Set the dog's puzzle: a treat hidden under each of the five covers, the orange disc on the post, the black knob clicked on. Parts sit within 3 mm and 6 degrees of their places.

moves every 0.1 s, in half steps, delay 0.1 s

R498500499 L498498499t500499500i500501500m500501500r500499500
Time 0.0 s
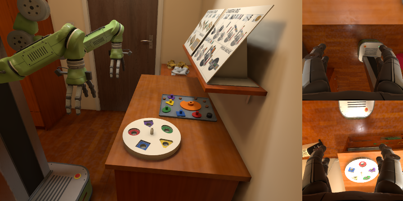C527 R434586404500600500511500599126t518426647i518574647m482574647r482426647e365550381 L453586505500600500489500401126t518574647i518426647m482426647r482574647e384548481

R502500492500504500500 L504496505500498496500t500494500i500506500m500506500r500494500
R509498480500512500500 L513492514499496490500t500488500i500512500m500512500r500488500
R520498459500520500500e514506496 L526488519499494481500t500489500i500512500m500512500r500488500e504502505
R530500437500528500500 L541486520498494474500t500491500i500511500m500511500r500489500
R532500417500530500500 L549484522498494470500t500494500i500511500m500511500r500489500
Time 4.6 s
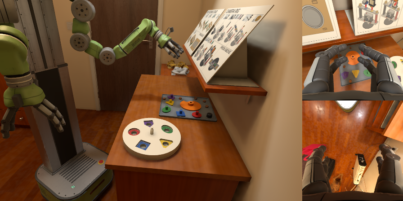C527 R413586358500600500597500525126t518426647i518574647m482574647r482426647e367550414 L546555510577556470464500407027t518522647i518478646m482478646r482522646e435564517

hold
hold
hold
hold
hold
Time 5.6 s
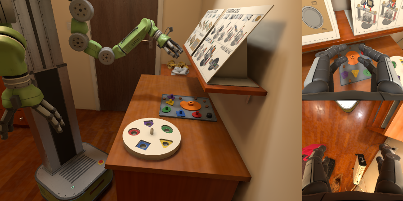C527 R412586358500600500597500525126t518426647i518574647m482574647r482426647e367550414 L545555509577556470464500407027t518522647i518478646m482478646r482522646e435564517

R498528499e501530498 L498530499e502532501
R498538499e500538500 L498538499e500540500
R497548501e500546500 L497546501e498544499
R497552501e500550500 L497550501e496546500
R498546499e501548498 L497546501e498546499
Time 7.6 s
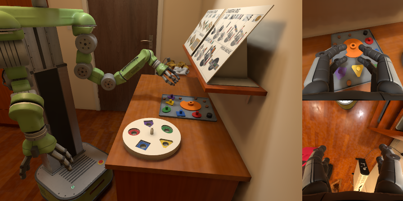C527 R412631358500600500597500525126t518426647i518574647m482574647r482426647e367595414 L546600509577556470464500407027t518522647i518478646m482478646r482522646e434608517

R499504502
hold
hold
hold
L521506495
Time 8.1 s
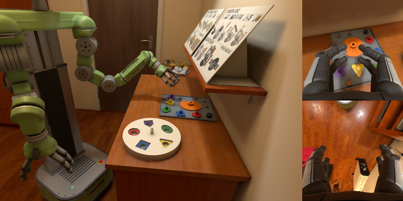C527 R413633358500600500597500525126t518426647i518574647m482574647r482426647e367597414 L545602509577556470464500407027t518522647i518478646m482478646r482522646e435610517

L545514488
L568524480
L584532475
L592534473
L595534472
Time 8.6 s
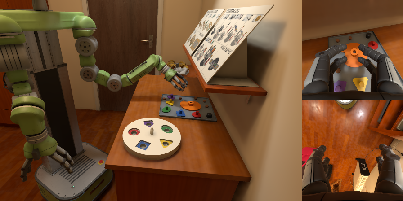C527 R413633358500600500597500525126t518426647i518574647m482574647r482426647e367597414 L562608504577556470464500407027t518522647i518478646m482478646r482522646e444608516

L595532472
L595532472
L594534474
L591534475
L576530478501500498500
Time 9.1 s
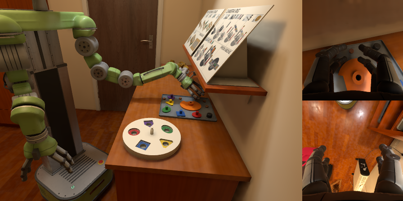C527 R413633358500600500597500525126t518426647i518574647m482574647r482426647e367597414 L589618497577556470464500407027t518522647i518478646m482478646r482522646e464600514

L555524482
L533518490
L514514496
L504508497
hold
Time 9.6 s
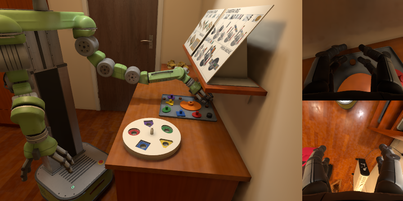C527 R413633358500600500597500525126t518426647i518574647m482574647r482426647e367597414 L601624494577556470464500407027t518522647i518478646m482478646r482522646e475592512

hold
L497498501
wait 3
L500498500
hold
L498496499
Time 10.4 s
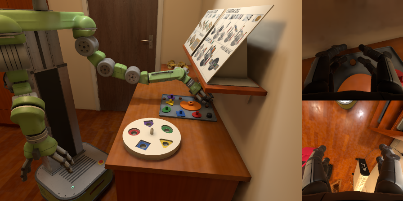C527 R413633358500600500597500525126t518426647i518574647m482574647r482426647e367597414 L601624494577556470464500407027t518522647i518478646m482478646r482522646e475592512

hold
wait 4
L498508499
L499520497
L499528497
L498530499
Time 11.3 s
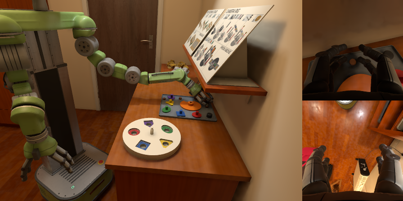C527 R413633358500600500597500525126t518426647i518574647m482574647r482426647e367597414 L601627493577556470464500407027t518522647i518478646m482478646r482522646e475592512

L497528501
L497518501
L497506501
L496506500
hold
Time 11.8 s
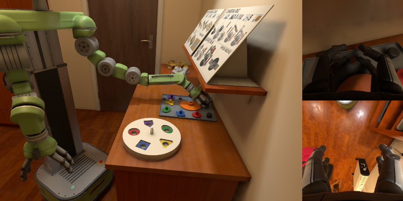C527 R412633358500600500597500525126t518426647i518574647m482574647r482426647e367597414 L601632493578555470464500407027t518522647i518478646m482478646r482522646e476593512

hold
L496502498t500495500i500505500m500504500r500496500
L496500498
Lt500495500m500505500r500496500
L497500501t500496500i500505500m500505500r500495500
Lm500505500
L497496501t500498499i500503499m500503499r500497499
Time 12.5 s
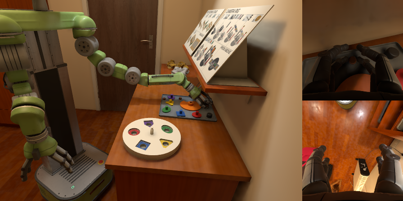C527 R413633358500600500597500525126t518426647i518574647m482574647r482426647e367597414 L601632493577556470464500407016t518516647i518483646m482482647r482518647e476593512

L495478497t500495498i500506497m500508497r500492497
L489458487t500499500i500500501m500503500r500496500
L470450463500504500500t500501501i500499501m500503500r500496500
L448454440500508500500r500496500
L438468425500510500500m500504499r500495499e459536475
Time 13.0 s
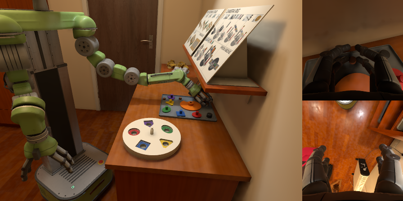C527 R413633358500600500597500525126t518426647i518574647m482574647r482426647e367597414 L598625489577556469463500407010t518513646i518487646m482483647r482517647e473594511

L435482419500512500500m500505499r500494499
L434492416500512500500m500506499
L434494416500514500500
L433498418500514500500m500507498r500494498
L433498418498516499500r500493498
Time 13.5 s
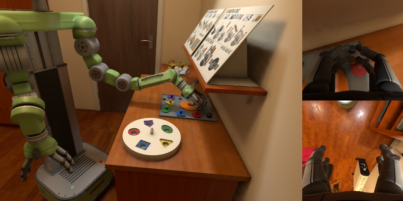C527 R413633358500600500597500525126t518426647i518574647m482574647r482426647e367597414 L581620468573556462453501412012t518514647i518486646m482483648r482517648e461603504

L433498418497516501500m500507497r500492497
L433498418499516502500m500508497
L435500419500516500500
L435500419500516500500m500508497r500492497
L433498418500516500500m500509497r500491496
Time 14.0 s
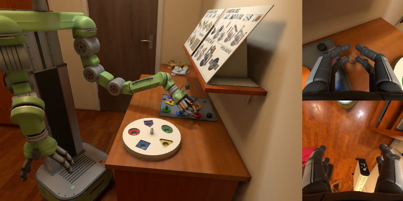C527 R413633358500600500597500525126t518426647i518574647m482574647r482426647e367597414 L563620445567556451441500419012t518514647i518486646m482484647r482516648e450608498

L433496418500516500500
L435500419499516502500
L435498419497516501500m500510497r500490497
L434500421500514500500m500510496r500490496
L434498421500514500500
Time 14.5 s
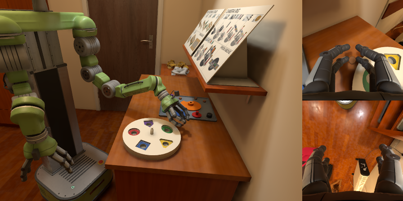C527 R413633358500600500597500525126t518426647i518574647m482574647r482426647e367597414 L544620422559556442430500428012t518514647i518486646m482484647r482516647e443610493

L435500419500514500500m500511496r500489496
Re501498498 L437500423500512500500e487508474
L448502437497508501500m500511496
L461504451497506501500r500488496
L475508470500504500500m500512496
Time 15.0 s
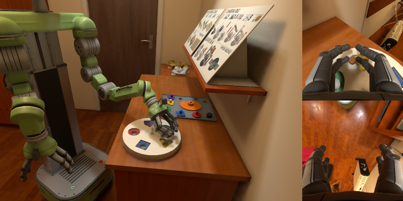C527 R413633358500600500597500525126t518426647i518574647m482574647r482426647e367597414 L527621400553556436423500436012t518514647i518486646m482484647r482516647e438611487

L486510488
L495506497r500487496
Lm500513496
hold
Lm500513495r500487495
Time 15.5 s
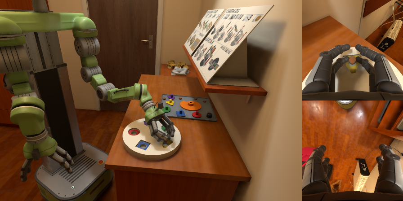C527 R413633358500600500597500525126t518426647i518574647m482574647r482426647e367597414 L524623396552556435422500437012t518514647i518486646m482484647r482516647e437611486

Lr500486495
Lm500514495
hold
Lm500514495
Lr500485494
hold
Lm500515494
Lr500484494
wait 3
Lm500516494
Lr500483493
hold
Lm500516493
L499504502
L498512504m500517493r500482493
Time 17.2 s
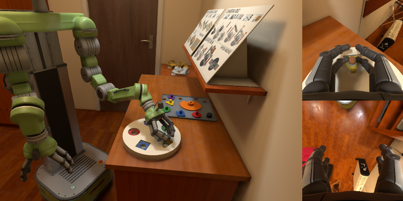C527 R413633358500600500597500525126t518426647i518574647m482574647r482426647e367597414 L524623396552556435422500437012t518514647i518486646m482485647r482516647e437611486

L498514504t500506500i500494500m500511494r500488494
Lt500508500i500492500m500507495r500491494
Lm500506495r500493494
Lm500506496r500494495
Lm500505497r500495497
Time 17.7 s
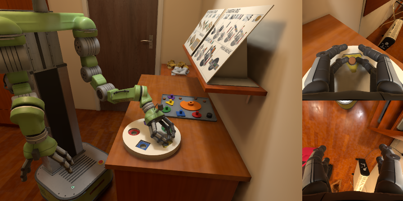C527 R413633358500600500597500525126t518426647i518574647m482574647r482426647e367597414 L524625396552556435422500437026t518522647i518479646m482483645r482516644e436612486

Lm500504498r500496498
Lm500503499r500497499
Lm500502500r500498500
Lr500499500
Lm500501500r500500501
Lm500500501r500501501
Lm500499501r500501501
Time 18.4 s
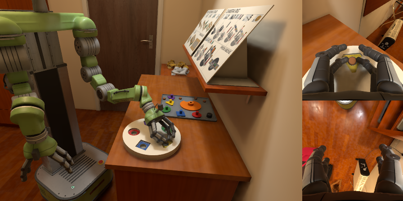C527 R413633358500600500597500525126t518426647i518574647m482574647r482426647e367597414 L524625396552556435422500437028t518522647i518478647m482482645r482517645e436612486

Lm500499501r500501501
Lm500497501r500503501
Lm500497501r500503501
hold
hold
